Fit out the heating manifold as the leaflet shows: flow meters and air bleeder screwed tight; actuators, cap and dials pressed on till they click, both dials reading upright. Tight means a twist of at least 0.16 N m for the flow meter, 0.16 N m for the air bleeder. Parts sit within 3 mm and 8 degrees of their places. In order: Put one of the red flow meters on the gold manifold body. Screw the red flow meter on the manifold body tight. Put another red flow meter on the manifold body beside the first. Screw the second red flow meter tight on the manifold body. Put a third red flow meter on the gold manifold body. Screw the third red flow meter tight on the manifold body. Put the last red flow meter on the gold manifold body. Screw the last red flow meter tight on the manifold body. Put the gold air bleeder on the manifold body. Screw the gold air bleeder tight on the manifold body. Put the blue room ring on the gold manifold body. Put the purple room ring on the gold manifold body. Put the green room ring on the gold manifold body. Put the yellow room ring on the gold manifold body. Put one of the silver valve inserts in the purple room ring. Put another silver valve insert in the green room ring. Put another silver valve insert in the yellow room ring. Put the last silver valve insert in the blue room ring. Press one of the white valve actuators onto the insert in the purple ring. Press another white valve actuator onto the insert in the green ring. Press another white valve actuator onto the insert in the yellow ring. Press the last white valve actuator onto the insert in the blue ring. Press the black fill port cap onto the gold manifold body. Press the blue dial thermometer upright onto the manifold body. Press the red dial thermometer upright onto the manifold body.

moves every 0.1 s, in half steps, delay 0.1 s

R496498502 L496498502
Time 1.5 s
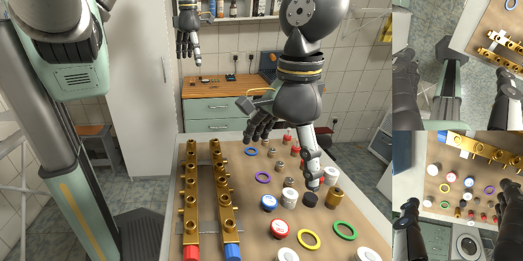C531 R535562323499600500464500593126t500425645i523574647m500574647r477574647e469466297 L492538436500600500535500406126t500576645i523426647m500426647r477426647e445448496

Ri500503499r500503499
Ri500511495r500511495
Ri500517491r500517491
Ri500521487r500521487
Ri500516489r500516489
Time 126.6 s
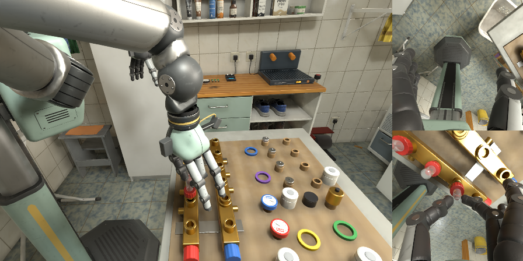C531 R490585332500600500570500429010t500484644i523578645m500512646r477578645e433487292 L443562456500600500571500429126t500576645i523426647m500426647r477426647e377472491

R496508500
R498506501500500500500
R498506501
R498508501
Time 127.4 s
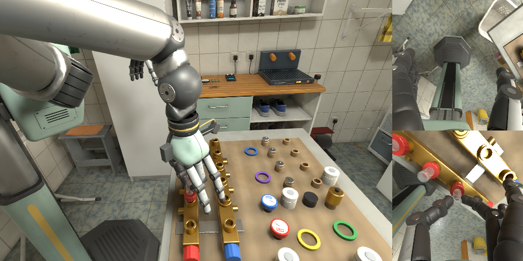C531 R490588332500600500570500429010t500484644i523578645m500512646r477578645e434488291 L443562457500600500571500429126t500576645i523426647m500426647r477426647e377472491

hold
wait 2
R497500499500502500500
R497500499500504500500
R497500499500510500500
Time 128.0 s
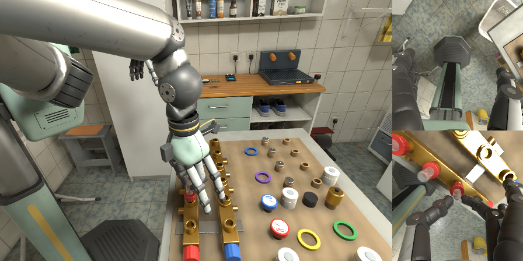C531 R490588332500600500570500428010t500484644i523578645m500512646r477578645e434488291 L443562457500600500571500429126t500576645i523426647m500426647r477426647e377472491

R497502499500522500500
R497502499500556500500
R497500499500590500500
R497500499500606500500
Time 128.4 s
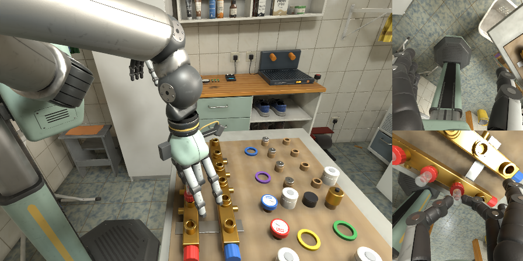C531 R490588332500600500552500415010t500484644i523578645m500512646r477578645e435489291 L443562457500600500571500429126t500576645i523426647m500426647r477426647e377472491

R497500499500610500500
R497500499500610500500
R497500499502610499500e503516492
R497500499502612499500
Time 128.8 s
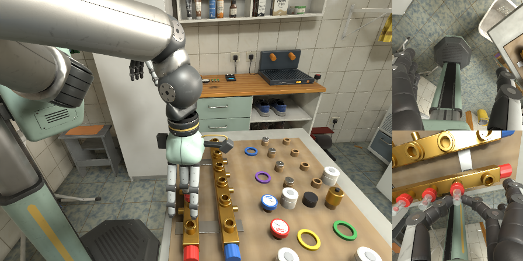C531 R490588332500600500476500403010t500484644i523578645m500512646r477578645e435490290 L443562457500600500571500429126t500576645i523426647m500426647r477426647e377472491

R497500499500610500500
R499500498500610500500
R499500498500610500500
R499500498500610500500
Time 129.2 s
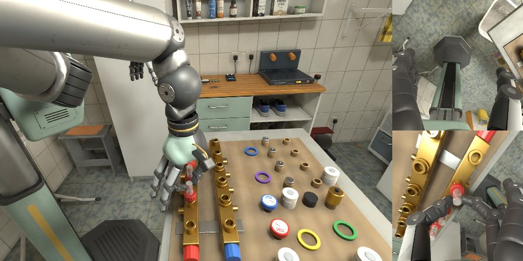C531 R490588332500600500412500452010t500485644i523578645m500512646r477578645e435492289 L443562457500600500571500429126t500576645i523426647m500426647r477426647e377472491

R499500498500610500500e507516495
R499500498500610500500
R499500498500610500500e502494504
R499500498500608500500e500480511
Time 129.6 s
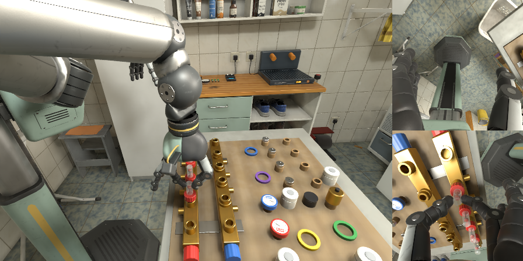C531 R490588333500600500405500532010t500485644i523578645m500512646r477578645e435495288 L443562457500600500571500429126t500576645i523426647m500426647r477426647e377472491

R499500498500610500500
R498500496500610500500
R498500496500612500500
R498500496500612500500
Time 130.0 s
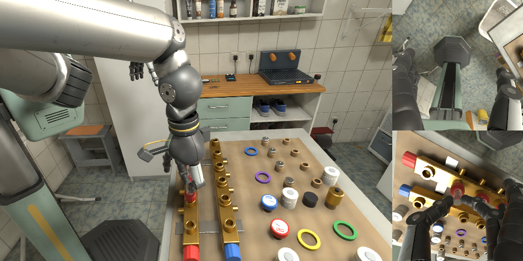C531 R490588333500600500458500591010t500485644i523578645m500513646r477578645e435493289 L443562457500600500571500429126t500576645i523426647m500426647r477426647e377472491

R497500499500610500500
R497500499500610500500
R498500496500612500500e502494504
R498498496500610500500e499482509
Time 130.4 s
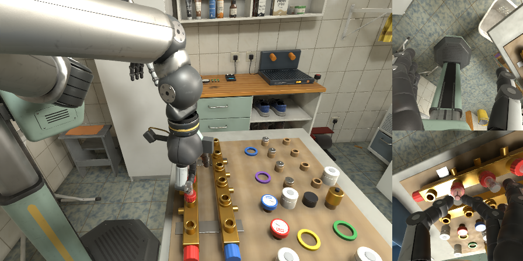C531 R490588333500600500538500593010t500485644i523578645m500513646r477578645e435495288 L443562457500600500571500429126t500576645i523426647m500426647r477426647e377472491

R497498499500610500500
R497500497500612500500
R497500497500610500500
R497498497500610500500
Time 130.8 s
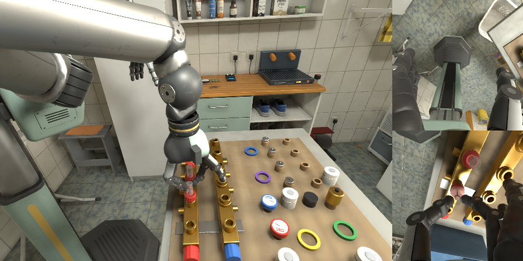C531 R490588333500600500594500535010t500485644i523578645m500513646r477578645e435493288 L443562457500600500571500429126t500576645i523426647m500426647r477426647e377472491

R497498499500602500500
R497500499500564500500
R497498499500524500500
hold
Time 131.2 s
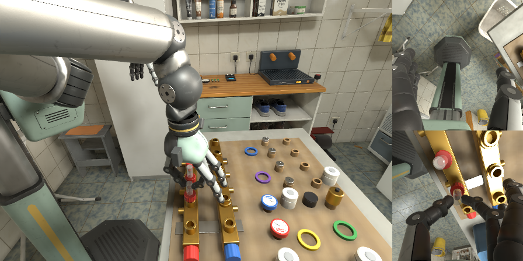C531 R490588333500600500594500467010t500485644i523578645m500513646r477578645e435495288 L443562456500600500571500429126t500576645i523426647m500426647r477426647e377472491

hold
R497500499500498500500t500510496m500485494
R497500499500496500500t500503499m500495498
R497498499500496500500t500499500m500501500
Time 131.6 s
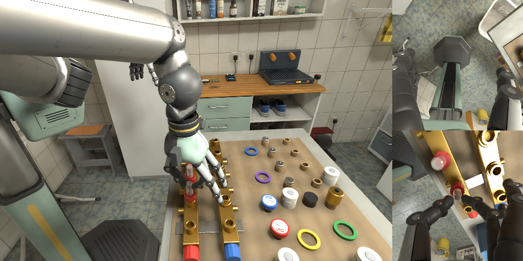C531 R490588333500600500594500467010t500485644i523578645m500513646r477578645e435495288 L443562457500600500571500429126t500576645i523426647m500426647r477426647e377472491

R497500499500496500500
R497500499500492500500t500499500
R497498499500480500500m500501500
R497498499500446500500t500497500m500503500
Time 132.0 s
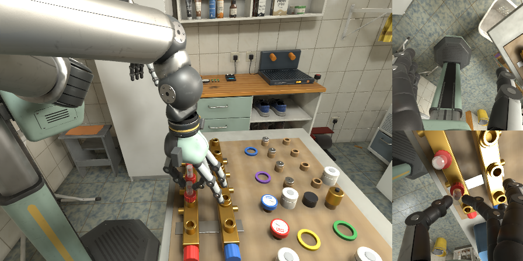C531 R490588332500600500596500471014t500483644i523578645m500514646r477578645e435494288 L443562456500600500571500429126t500576645i523426647m500426647r477426647e377472491

R497498499499412498500t500496500m500504500
R496498502499396498500m500503500
R496498502500390500500t500498500i500512493m500503500r500512493
R497498499500390500500i500518489r500514492
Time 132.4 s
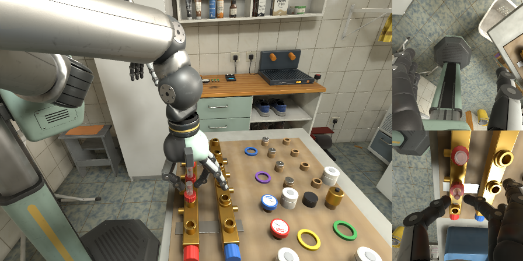C531 R490588332500600500593500537021t500479644i523578645m500518646r477578645e435492289 L443562456500600500571500429126t500576645i523426647m500426647r477426647e377472491

R497498499500390500500i500519488r500514492e501496502
R496498500499390498500i500514490r500513491
R498498501499392498500r500510492
R497498499500390500500i500505496r500505496
